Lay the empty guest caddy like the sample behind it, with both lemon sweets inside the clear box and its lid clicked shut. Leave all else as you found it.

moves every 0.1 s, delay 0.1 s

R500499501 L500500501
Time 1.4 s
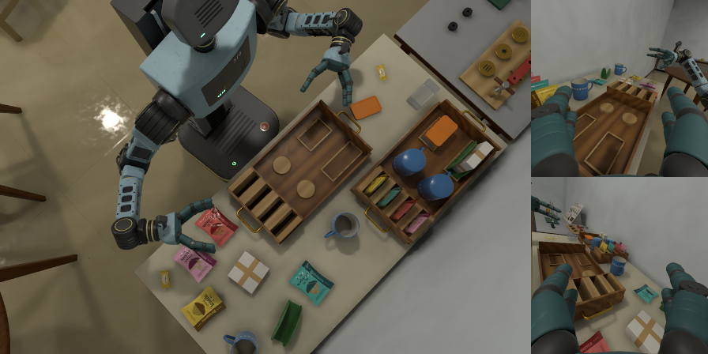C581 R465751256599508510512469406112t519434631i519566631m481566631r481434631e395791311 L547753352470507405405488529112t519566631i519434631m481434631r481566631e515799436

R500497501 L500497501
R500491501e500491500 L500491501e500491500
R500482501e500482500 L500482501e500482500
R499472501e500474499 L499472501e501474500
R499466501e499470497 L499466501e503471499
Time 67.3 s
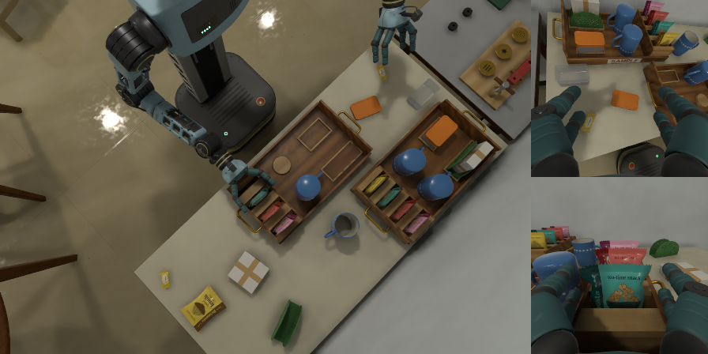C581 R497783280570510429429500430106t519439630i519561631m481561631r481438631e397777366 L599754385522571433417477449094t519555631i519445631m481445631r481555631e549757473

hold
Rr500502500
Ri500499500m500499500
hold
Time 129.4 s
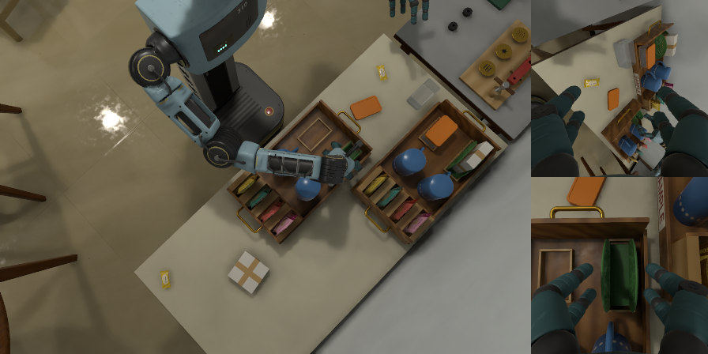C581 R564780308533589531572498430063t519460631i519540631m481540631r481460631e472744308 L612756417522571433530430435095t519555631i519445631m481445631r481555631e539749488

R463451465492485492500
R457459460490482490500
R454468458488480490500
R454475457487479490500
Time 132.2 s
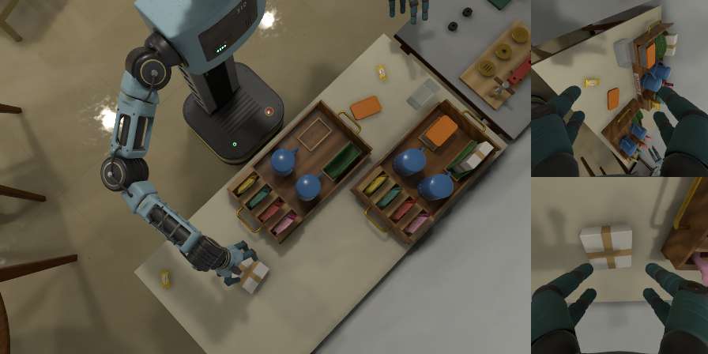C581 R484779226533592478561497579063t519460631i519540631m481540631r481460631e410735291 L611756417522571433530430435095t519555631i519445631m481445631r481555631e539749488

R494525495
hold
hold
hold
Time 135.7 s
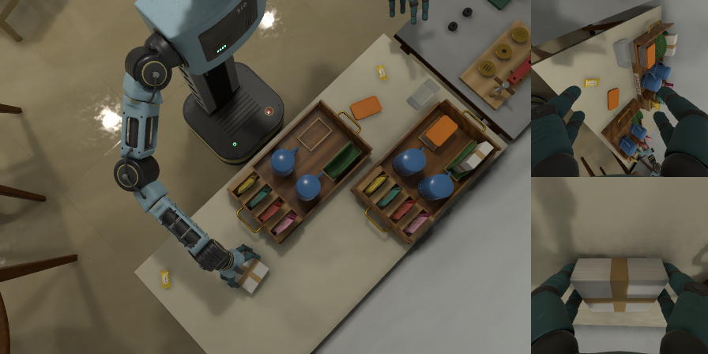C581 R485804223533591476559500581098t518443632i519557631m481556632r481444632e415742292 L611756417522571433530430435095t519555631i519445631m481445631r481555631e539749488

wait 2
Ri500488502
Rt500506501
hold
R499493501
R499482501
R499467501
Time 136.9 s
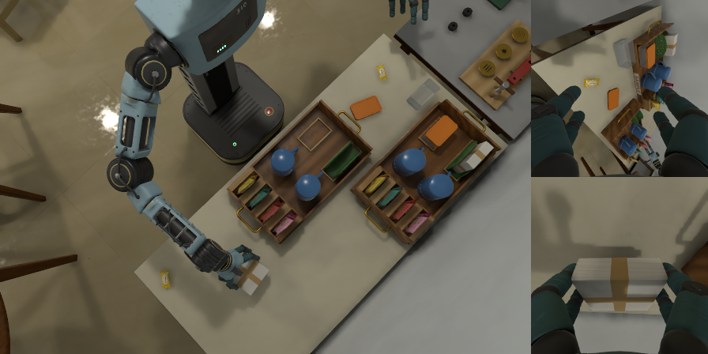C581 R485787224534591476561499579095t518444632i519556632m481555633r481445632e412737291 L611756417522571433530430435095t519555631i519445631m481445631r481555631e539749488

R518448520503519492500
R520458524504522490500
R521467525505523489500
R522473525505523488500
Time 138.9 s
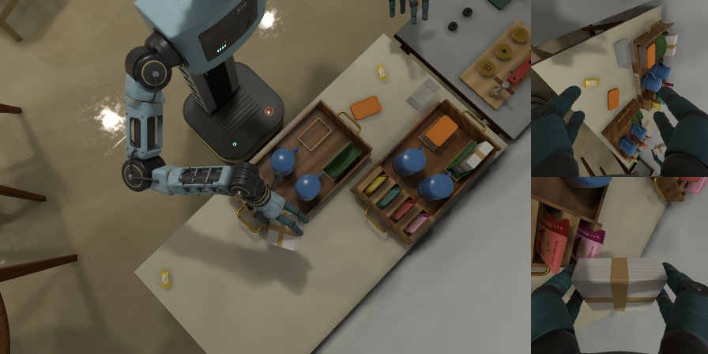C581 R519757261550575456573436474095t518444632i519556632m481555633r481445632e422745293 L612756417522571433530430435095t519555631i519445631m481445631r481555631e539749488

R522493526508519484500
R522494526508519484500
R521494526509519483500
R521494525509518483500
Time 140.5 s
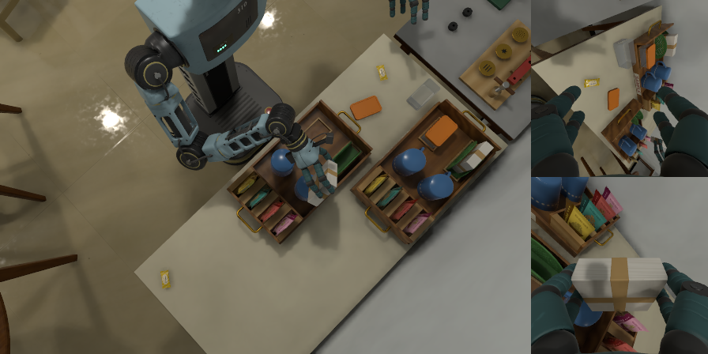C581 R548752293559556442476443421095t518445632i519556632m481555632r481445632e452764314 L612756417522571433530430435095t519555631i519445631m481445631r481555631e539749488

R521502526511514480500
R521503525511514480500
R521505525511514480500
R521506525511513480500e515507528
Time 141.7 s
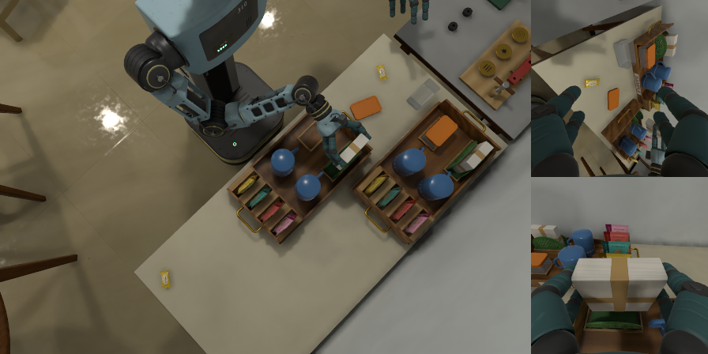C581 R567763313564541435429498429095t518445632i519556632m481555632r481445632e462771339 L612756417522571433530430435095t519555631i519445631m481445631r481555631e539749488

R500519502
hold
hold
hold
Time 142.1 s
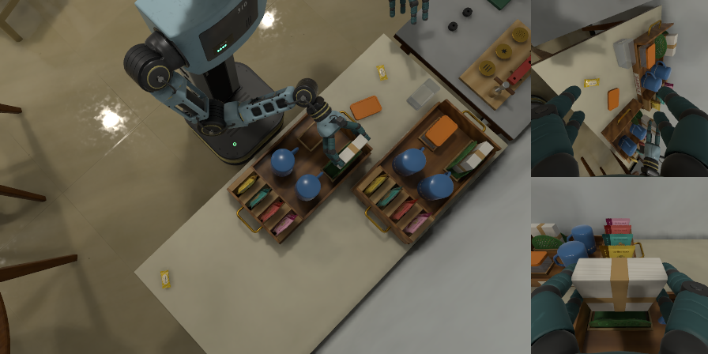C581 R567768314564541435429499430095t518445632i519556632m481555632r481445632e460772340 L612756417522571433530430435095t519555631i519445631m481445631r481555631e539749488

hold
hold
hold
R498499500
R497499499
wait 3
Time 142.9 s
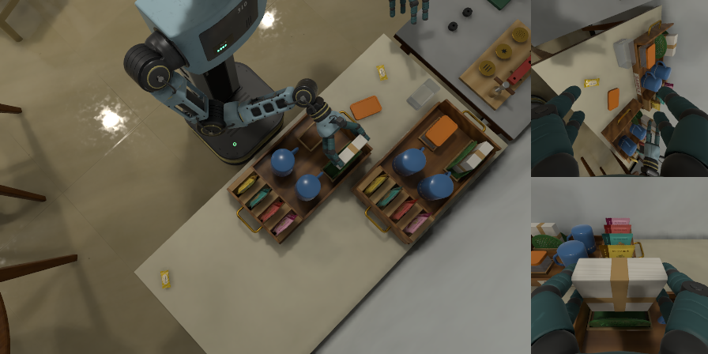C581 R567768314564541435429499430095t518445632i519556632m481555632r481445632e460772339 L612756417522571433530430435095t519555631i519445631m481445631r481555631e539749488

hold
R499509501501500501500
R499520501502501501500
R499531501
R498537500
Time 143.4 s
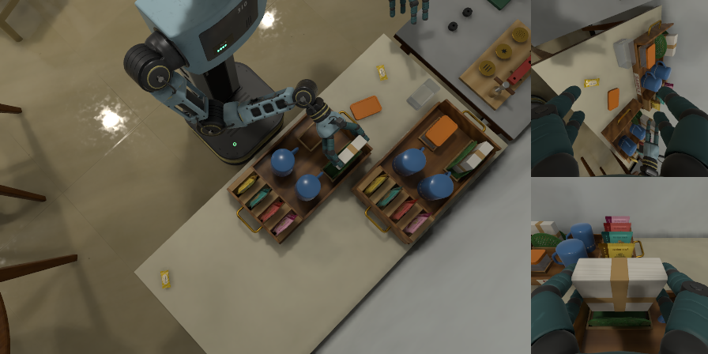C581 R567771314563542435429499430095t518445632i519556632m481555632r481445632e459773340 L612756417522571433530430435095t519555631i519445631m481445631r481555631e539749488

R498538500501500500500
R498535500e493503500
R498530500
R498524500
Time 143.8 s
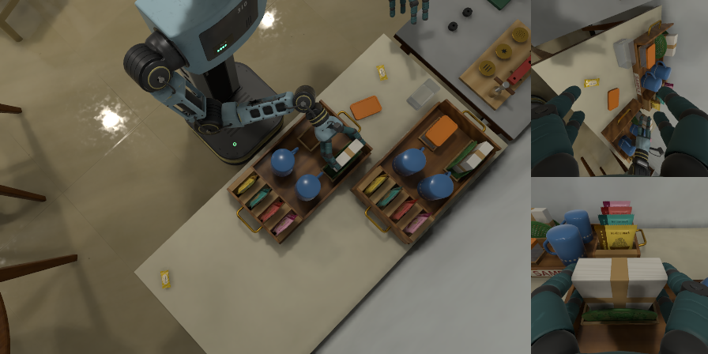C581 R567784314563542435428500430095t518445632i519556632m481555632r481445632e457774341 L612756417522571433530430435095t519555631i519445631m481445631r481555631e539749488

R498515500
R499508501
hold
hold
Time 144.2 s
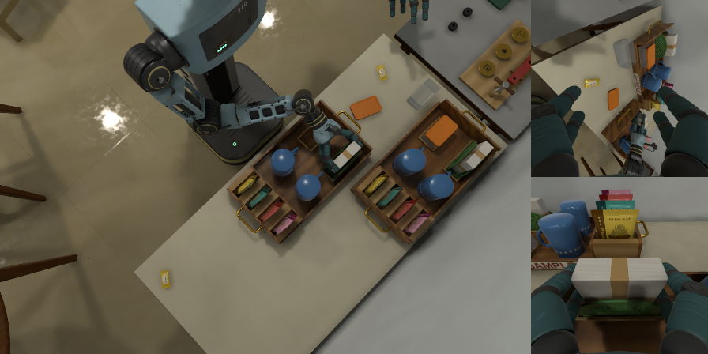C581 R566788314563542435428500430095t518445632i519556632m481555632r481445632e456774341 L612756417522571433530430435095t519555631i519445631m481445631r481555631e539749488

hold
hold
Rt500504501i500494502m500496501r500504501 L505495496493498503500t500511500i500489500m500489500r500511500
Rt500501500i500501500m500501500r500501500 L511491492486496506500
Rt500498500i500502500m500502500r500498500 L517488489480494508500
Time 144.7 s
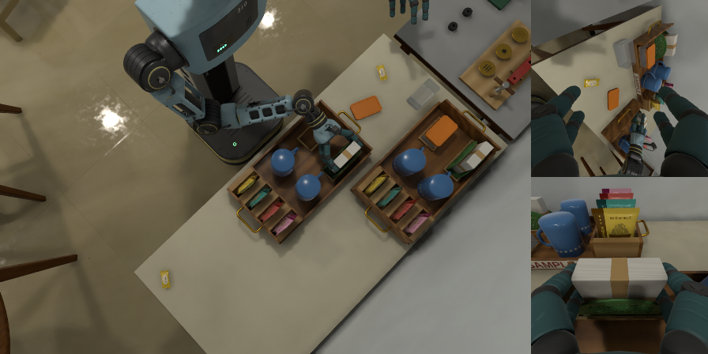C581 R566788314563543435428500430096t518445632i519557632m481555632r481445632e456774341 L612756416521569431531428438106t519561632i519439632m481439632r481560632e539750487

R498498501t500496500i500503500m500504500r500496500 L519487488478493510500
R493492505t500493500i500504500m500506500r500493500 L519487487477493511500
R487484511t500493500i500505500m500506500r500494500 L519487487477493511500
R480474519m500504499 L518487487477493512500
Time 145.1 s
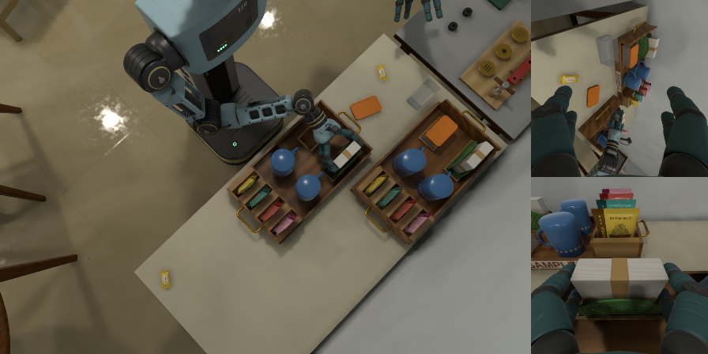C581 R565786315563543435428500430109t518437632i519563631m481562632r481439632e455775341 L619751412520552417544419461112t519566631i519434631m481433631r481566631e542752483

R474467523501500501500t500499500i500502500r500498499 L518487487477493512500
R466461517502502502500e487505506 L518487487478493513500
R458460505504504503500e487505503 L518487487478494513500
R453465485507507505500r500499500e488504497 L517488487478494514500
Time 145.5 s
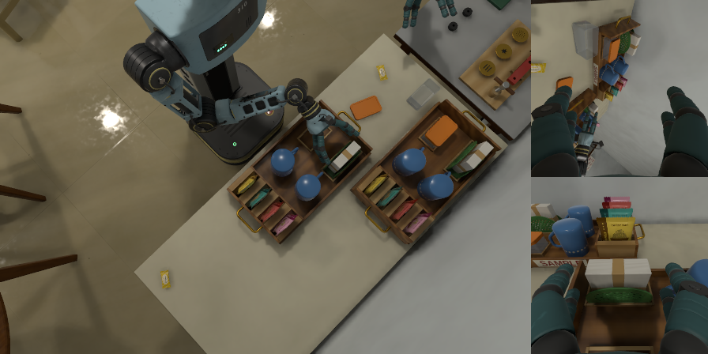C581 R558777320563544436428500430112t518436632i519565631m481564631r481437631e451777343 L625748408521535409555419481112t519566631i519434631m481433631r481566631e545755479

R452472467509509506500e490502493 L515490487478494515500
R454479453510509507500e492500488 L514491488479494515500
R456484445510509507500e494499485 L513493488479494516500
R457487442511509507500e496498484 L512493489480495516500
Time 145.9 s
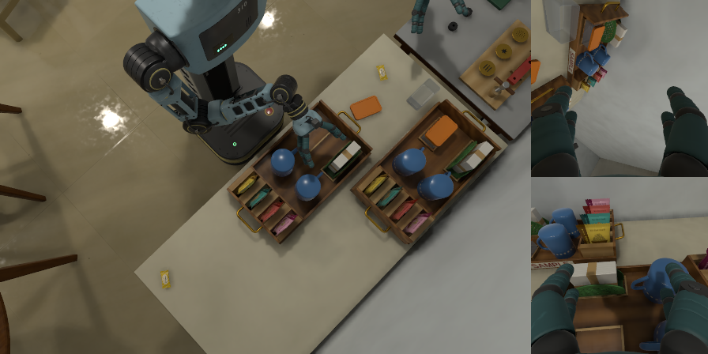C581 R544769311554554436423502436112t518436632i519565631m481564631r481436631e447777340 L630744404522517404568427503112t519566631i519434631m481433631r481566631e547759473

R456488441511509506500e497497482 L511495489480495516500
R455487442511508506500e497496481 L510495490480496516500
R454486443510506505500e496495479 L509496490480496517500
R453486444509505504500e494495478 L508496490480496517500
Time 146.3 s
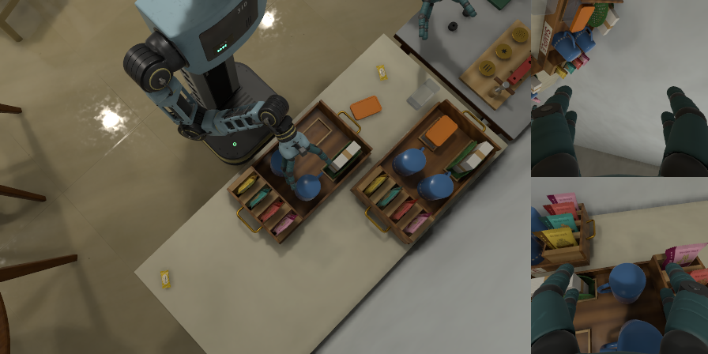C581 R531766293545565438418503443112t518436632i519565631m481564631r481436631e446776335 L634743401526500403579442521112t519566631i519434631m481433631r481566631e547762468

R452486445509503503500e492494478 L508497490480496518500
R450485446507501502500e489494477 L507498490480496518500
R450485448506499501500e487494477 L507498491481497518500
R450485451503497501500e483494477 L506498491481497518500
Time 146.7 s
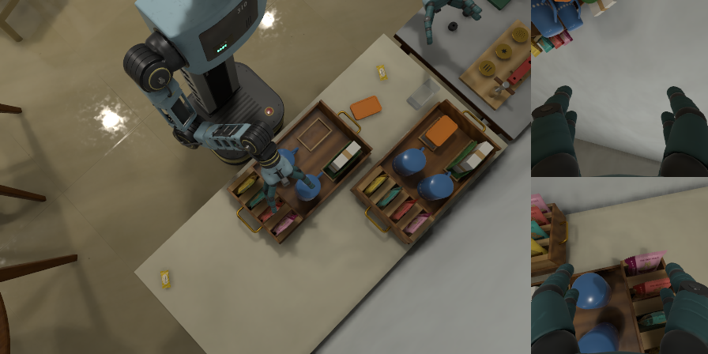C581 R515761274541572445416506445112t518436632i519565631m481564631r481436631e443775328 L638742398532483407587467536112t519566631i519434631m481433631r481566631e546766462

R451485455501494501500 L506498491481497518500
R453484462499491501500 L505499491481497519500
R455485470497489501500 L505500491482498519500
R459485479495488502500 L504500491482498519500
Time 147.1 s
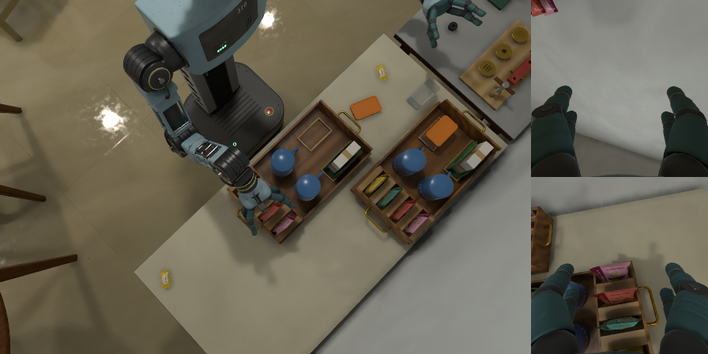C581 R503757262544573448420506440112t518436632i519565631m481564631r481436631e437773322 L640741395538472412590489542112t519566631i519434631m481433631r481566631e544770457

R464487486494487503500 L504500492482498519500
R475491492495490503500 L504500492482498519500
R486495496 L504501491482498519500
L504501491482499520500
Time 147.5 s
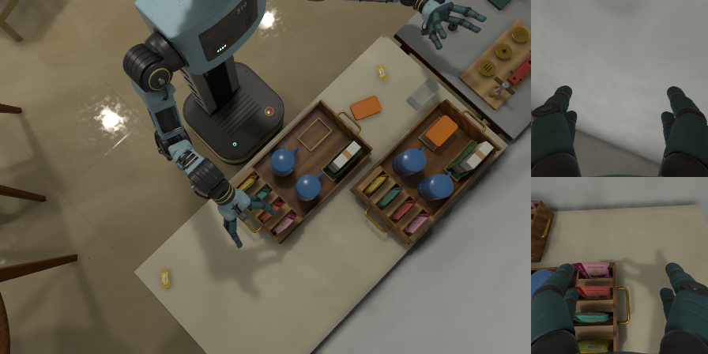C581 R493754257549572450428501430112t518436632i519565631m481564631r481436631e431772320 L642741393546464419589516543112t519566631i519434631m481433631r481566631e542772452

L504501492482499520500
L503501492482499520500
L503501493482499520500
L502501493483499520500
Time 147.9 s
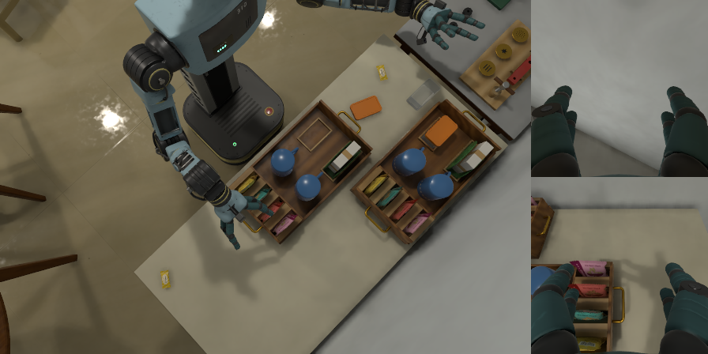C581 R492754257549571450429500429112t518436632i519565631m481564631r481436631e431772320 L643742390555460427582542539112t519566631i519434631m481433631r481566631e539774449

L502502493483499520500
L502503492483499520500
L502502493484499519500
L501501494488500514500
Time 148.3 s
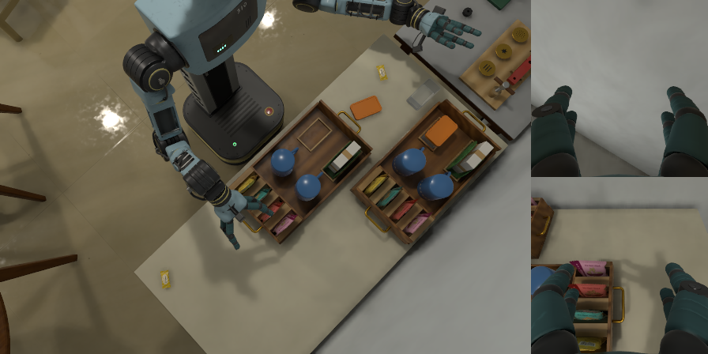C581 R492754257549571450429500430112t518436632i519565631m481564631r481436631e431772320 L645742388564459435570565529112t519566631i519434631m481433631r481566631e537776446

hold
hold
hold
hold
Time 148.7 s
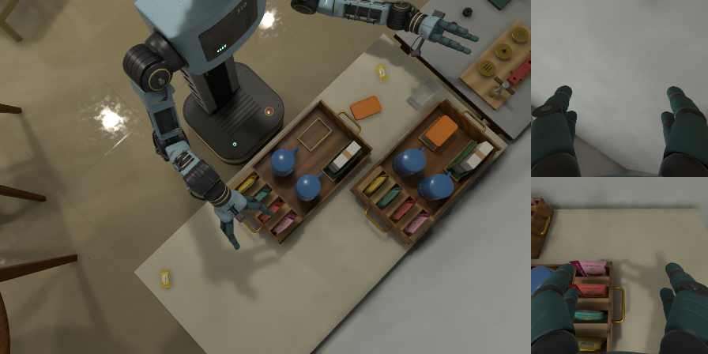C581 R492754257549571450429500429112t518436632i519565631m481564631r481436631e431772320 L645743387568460439564573524112t519566631i519434631m481433631r481566631e536776446

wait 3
R499500501
hold
hold
R500500501499500499500 L501501499495500507500
L502502497490499513500
L502502495486499518500
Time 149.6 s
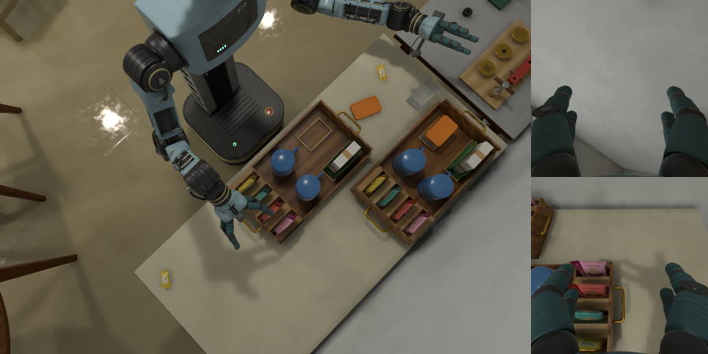C581 R493754257550571450429500430112t518436632i519565631m481564631r481436631e430773320 L646743387570462440560577521112t519566631i519434631m481433631r481566631e536776446

R499500501 L501502494484499520500
L501502493483500521500
L501503493483500521500
L501503493484500521500
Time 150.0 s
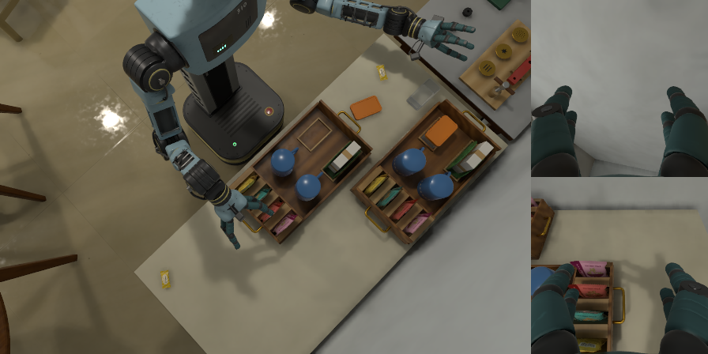C581 R493754257550571450429500430112t518436632i519565631m481564631r481436631e430773320 L647744385578467447542591506112t519566631i519434631m481433631r481566631e536776447

L500504493485500521500
L500504494485499522500
L500504494485499522500
L500504494485499522500e511493509
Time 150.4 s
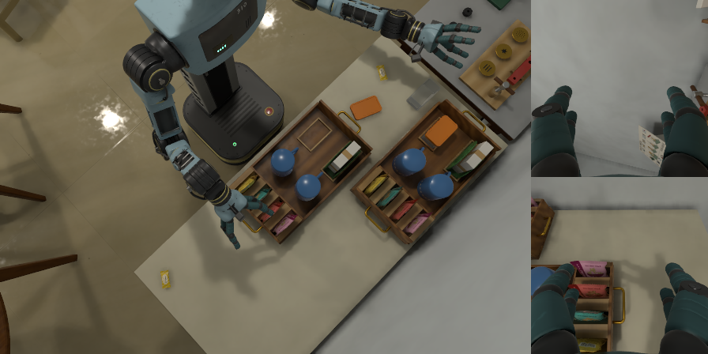C581 R493754257550571450429500429112t518436632i519565631m481564631r481436631e430773320 L647746383585477452520597490112t519566631i519434631m481433631r481566631e538774450

L500505493485499522500
L499505494486499522500
L499505494486499522500
L498505494486499522500
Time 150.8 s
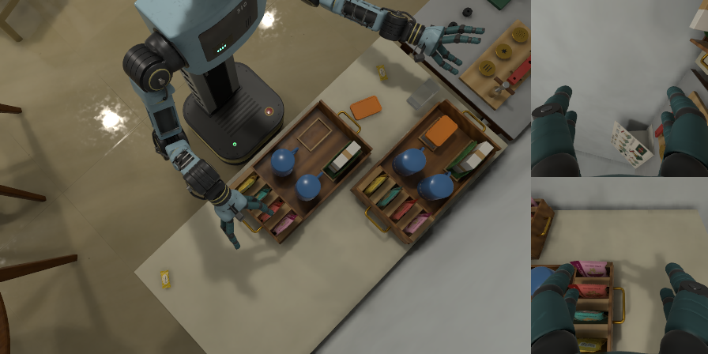C581 R493754257550571450429500430112t518436632i519565631m481564631r481436631e430773321 L648748381589490456498597474112t519566631i519434631m481433631r481566631e541773452

L498506495486499523500
L498507495487499523500
L497507495487499523500
L497508495488499523500
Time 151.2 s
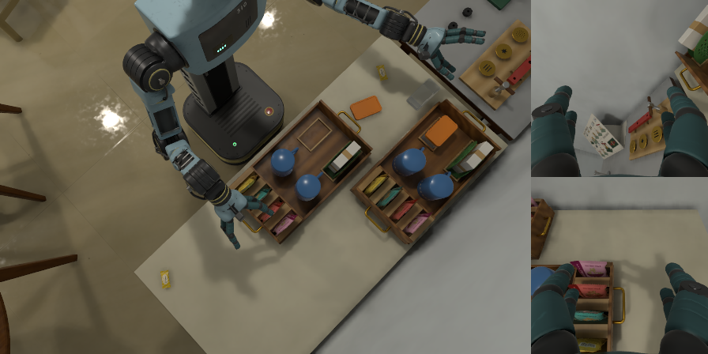C581 R493754257550571450429500430112t518436632i519565631m481564631r481436631e430773321 L648750379590505458476589460112t519566631i519434631m481433631r481566631e544771451

L496508495488499524500e510496494
L496509496488498524500e510497493
L495510496488498524500
L494511496489498524500
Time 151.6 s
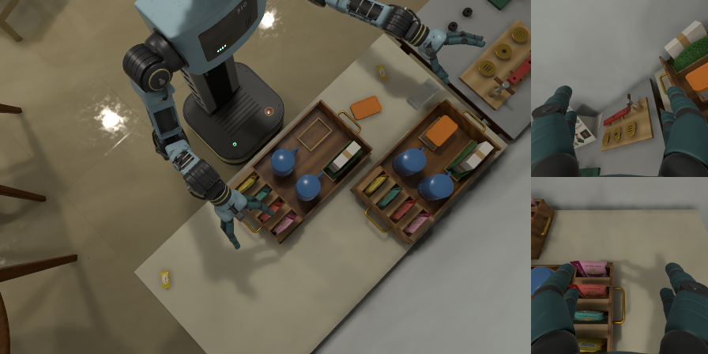C581 R493754257550571450429500430112t518436632i519565631m481564631r481436631e430773320 L647754377588522457456574448112t519566631i519434631m481433631r481566631e546771449

L493512497490498524500
L492514497490498525500
L491516498491498525500
L490517498492498525500
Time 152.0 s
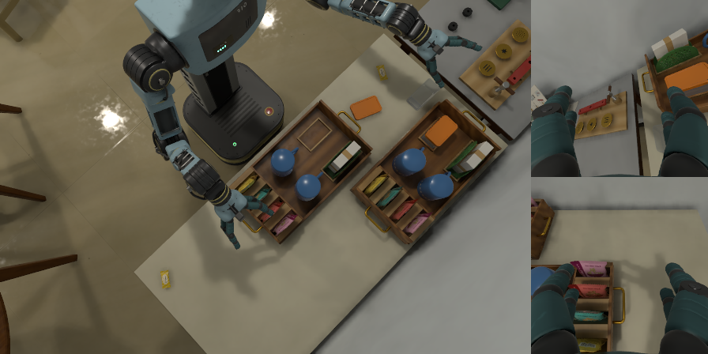C581 R493754257550571450429500430112t518436632i519565631m481564631r481436631e430773320 L645758376581539455441554440112t519566631i519434631m481433631r481566631e548771446

L489518499492497525500
L489518499493497526500
L488520498493497526500
L488521498494497526500
